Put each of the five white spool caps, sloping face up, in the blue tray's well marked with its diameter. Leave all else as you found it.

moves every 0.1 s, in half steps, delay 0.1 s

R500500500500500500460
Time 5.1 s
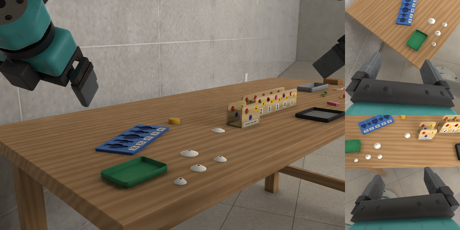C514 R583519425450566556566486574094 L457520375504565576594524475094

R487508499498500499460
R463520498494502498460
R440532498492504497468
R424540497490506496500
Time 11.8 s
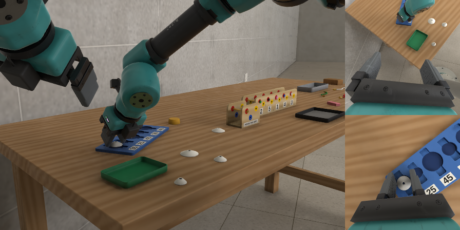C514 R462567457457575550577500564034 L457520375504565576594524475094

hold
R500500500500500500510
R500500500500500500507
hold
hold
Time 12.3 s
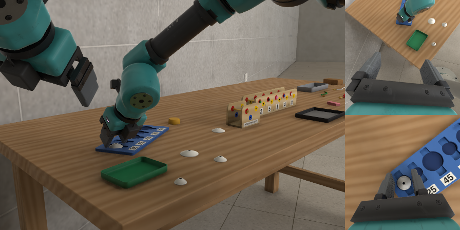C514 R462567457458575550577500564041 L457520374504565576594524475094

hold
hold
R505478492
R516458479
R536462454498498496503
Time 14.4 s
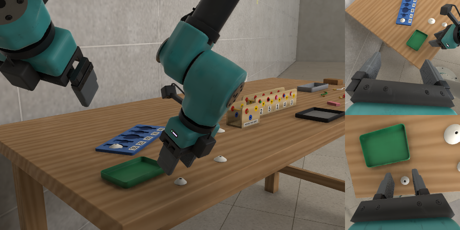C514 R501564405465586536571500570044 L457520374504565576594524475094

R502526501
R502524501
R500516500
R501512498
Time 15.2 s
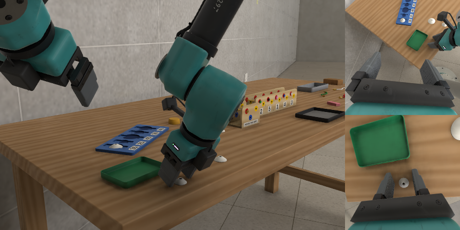C514 R502570405464587535570500571044 L457520374504565576594524475094

hold
R500502500500500500500
hold
hold
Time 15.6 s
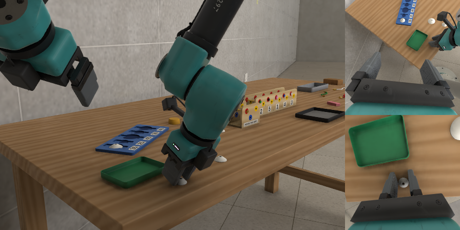C514 R502570405465587535570500571025 L457520375504565576594524475094

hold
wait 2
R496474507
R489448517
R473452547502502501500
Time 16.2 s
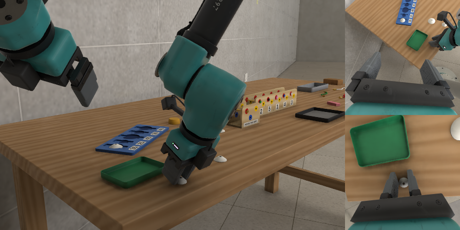C514 R501565406465587535570500571024 L457520374504565576594524475094

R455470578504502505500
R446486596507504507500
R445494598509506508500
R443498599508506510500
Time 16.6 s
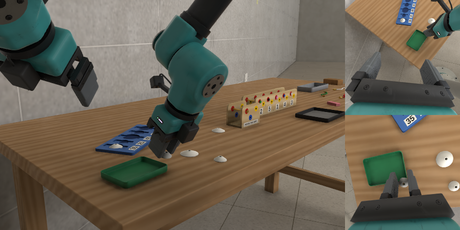C514 R490561425463584540573499569024 L457520374504565576594524475094

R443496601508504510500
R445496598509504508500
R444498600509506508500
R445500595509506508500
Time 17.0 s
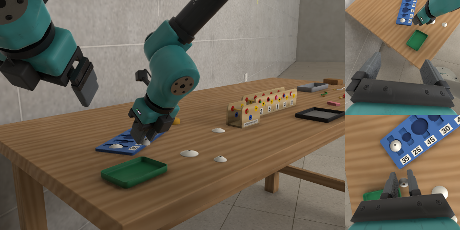C514 R478560447460579547575500566024 L457520374504565576594524475094

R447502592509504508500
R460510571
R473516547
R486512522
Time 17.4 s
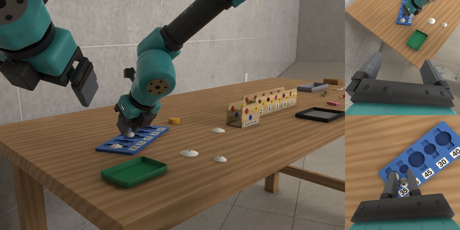C514 R470562462458576550577500564024 L457520375504565576594524475094

hold
hold
hold
R491506511
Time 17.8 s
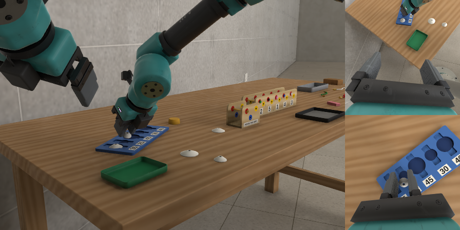C514 R468563463458575550577500564024 L457520374504565576594524475094

R483512520
R485516516
R493514507
R498514503
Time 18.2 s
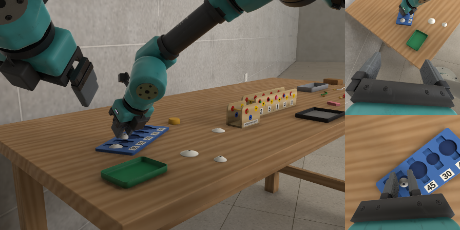C514 R466565466458576550577500564024 L457520374504565576594524475094

R499514502
R500508500
hold
hold
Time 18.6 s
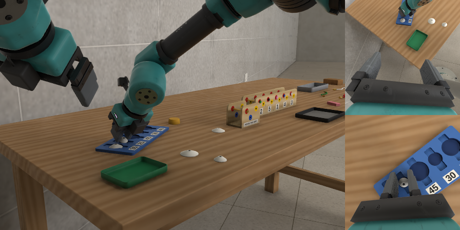C514 R466567466458576550577500564024 L457520374504565576594524475094

hold
R500500500500500500510
R500500500500500500507
hold
hold
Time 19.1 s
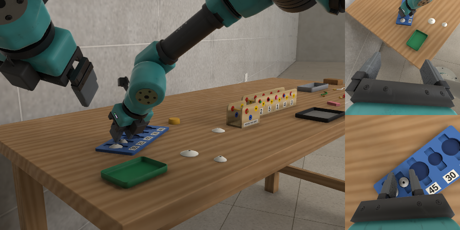C514 R466567466458576550577500564031 L457520374504565576594524475094

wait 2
R507478497
R517460492500500500532
R546464479497502498500
R573480466492504495500
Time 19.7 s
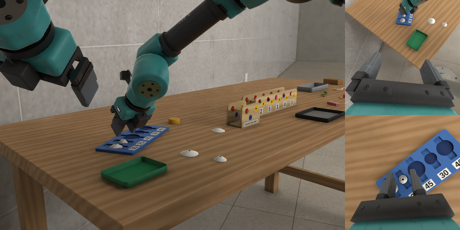C514 R473561463459577549577500564049 L457520374504565576594524475094

R587492463490506494500
R591500461489508491500
R595504458488508490500
R593504457488506490500
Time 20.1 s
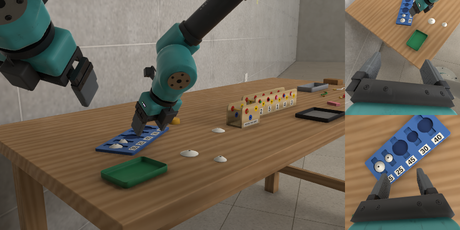C514 R490560455465582546580500560063 L457520374504565576594524475094

R589506459489506491500
R581510461491504492500
R560516472493502496500
R538522484497502498500
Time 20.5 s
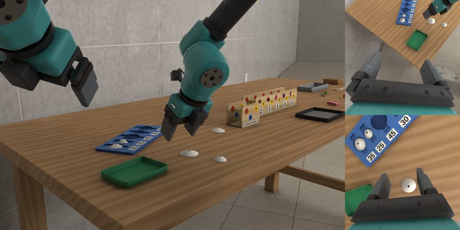C514 R507562447470586541582500558063 L457520374504565576594524475094

R519516493
hold
R500500500
hold
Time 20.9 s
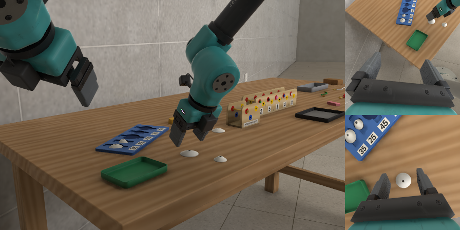C514 R509564446471587541582500557063 L457520374504565576594524475094

R498502499
R497514498
R497526498
R497526498
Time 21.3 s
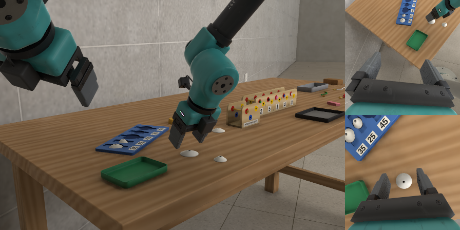C514 R509568446471587541582500557063 L457520374504565576594524475094

R498518499
R500512500501500498500
R500512500
hold
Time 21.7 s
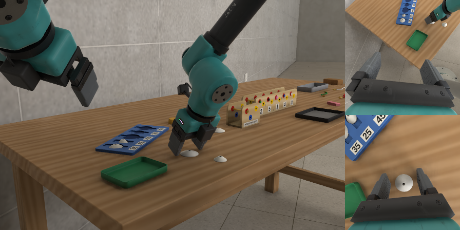C514 R509570446472587541582500557063 L457520374504565576594524475094

hold
R500502500
R500502500500500500478
hold
hold
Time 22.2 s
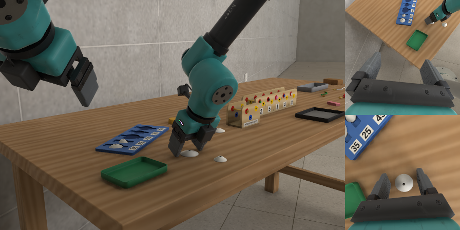C514 R509570446472587541582500557055 L457520375504565576594524475094

hold
hold
hold
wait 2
R498478503
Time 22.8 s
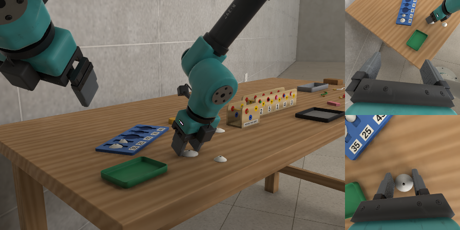C514 R509570446472587541582500557044 L457520374504565576594524475094

R490456508
R468454525503500502500
R443464545507500504500
R428480554509500508500
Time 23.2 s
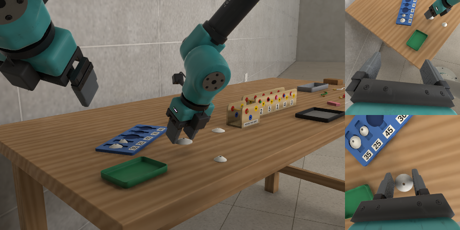C514 R500561453470585544582499557044 L457520374504565576594524475094

R422490560511500509500
R420498559512500510500
R422498560512500510500
R423500558511500509500
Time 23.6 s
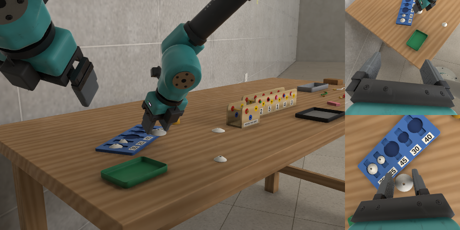C514 R485561464465579550582500557044 L457520374504565576594524475094

R431502553510500506500
R447508540507500504500
R465514525
R484510514
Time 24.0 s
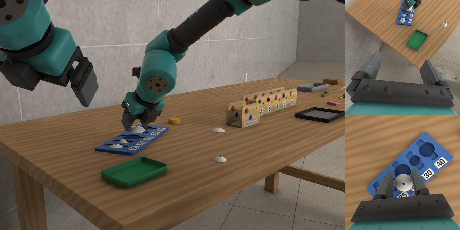C514 R473562473463576553582500557044 L457520375504565576594524475094

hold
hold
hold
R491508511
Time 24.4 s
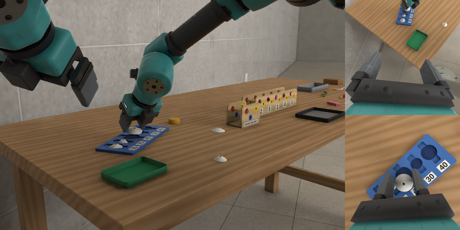C514 R472563474463576554582500557044 L457520375504565576594524475094

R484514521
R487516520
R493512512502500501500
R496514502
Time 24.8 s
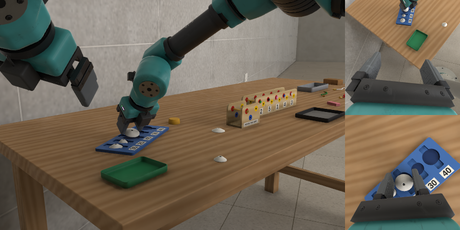C514 R470566477463576554582500557044 L457520374504565576594524475094

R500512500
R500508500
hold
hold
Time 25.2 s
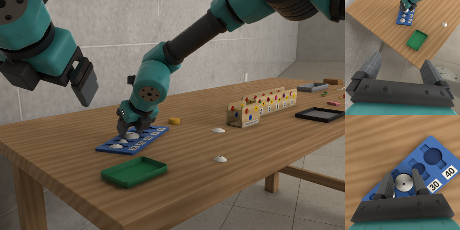C514 R470568478463575554582500557044 L457520375504565576594524475094

hold
R500500500500500500507
hold
hold
hold
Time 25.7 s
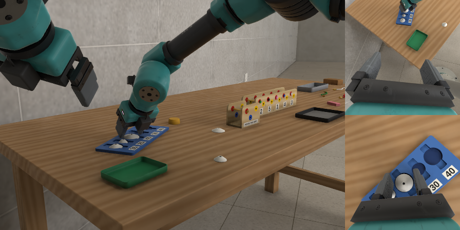C514 R470568478463575554582500557051 L457520374504565576594524475094

hold
hold
R506478494
R517458487500500500497
R541460469498500499500
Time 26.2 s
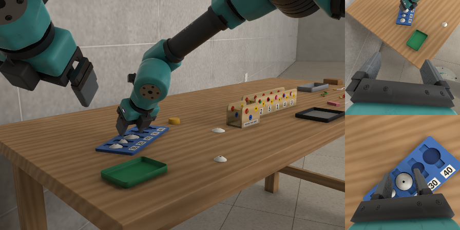C514 R473562475463575554582500557048 L457520375504565576594524475094

R564482451495500497500
R577494442493500496500
R582500441492500495500
R582502441491500492500
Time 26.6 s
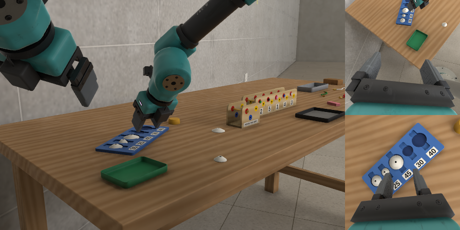C514 R487560464464578551582501557048 L457520374504565576594524475094

R581504440491500492500
R582504438492500495500
R581504440492500495500
R582504438491500492500
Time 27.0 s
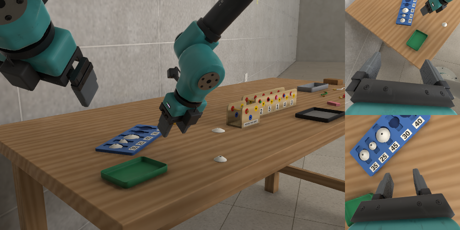C514 R505561451467583546582501558048 L457520374504565576594524475094

R581504440491502492500
R581504440493502493500
R575508445493500496500
R556516460
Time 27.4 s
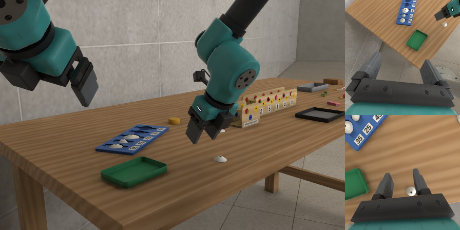C514 R523562437471586541582501557048 L457520374504565576594524475094

R535520475
R516514486
hold
hold
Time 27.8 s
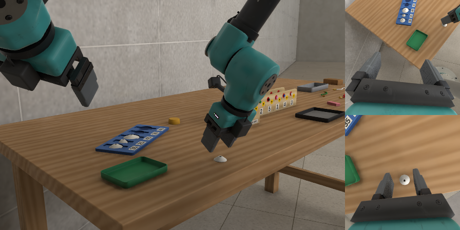C514 R526564434471587541582501557048 L457520374504565576594524475094

hold
R499514502501500498500
R499528502
R499526502
